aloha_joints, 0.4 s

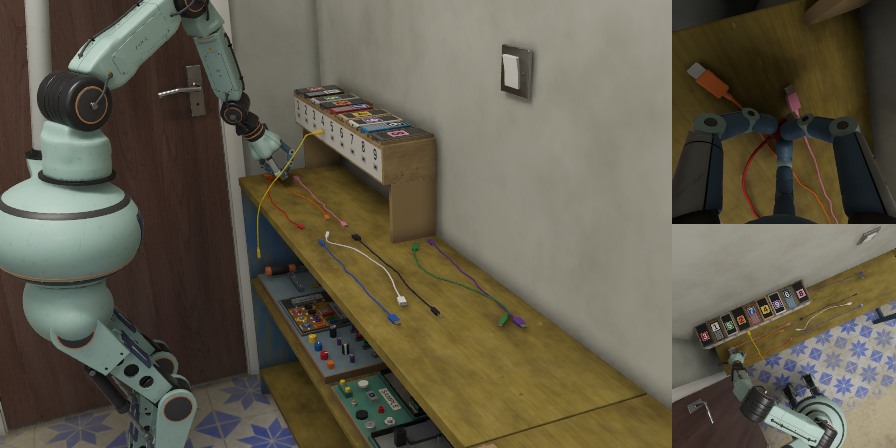R joints -28 47 105 58 -18 21, 536 241 788, 53 4 -85, 49 -83 27, 8, tips 0 -16 133, 4 2 130, -14 9 132. Torso joints 277. Base. Camera -194 -1720 1460, 38 85 -37, 90 -43 -5
[-0.482, 0.828, 1.827, 1.014, -0.312, 0.358, 0.06, 0.000, -0.016, 0.133, 0.004, 0.002, 0.130, -0.014, 0.009, 0.132, 0.277, 0.000, 0.000, 0.000]

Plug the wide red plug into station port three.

[-0.492, 0.830, 1.819, 1.042, -0.313, 0.338, 0.03, 0.000, -0.014, 0.131, 0.004, 0.003, 0.131, -0.012, 0.005, 0.130, 0.277, 0.000, 0.000, 0.000]
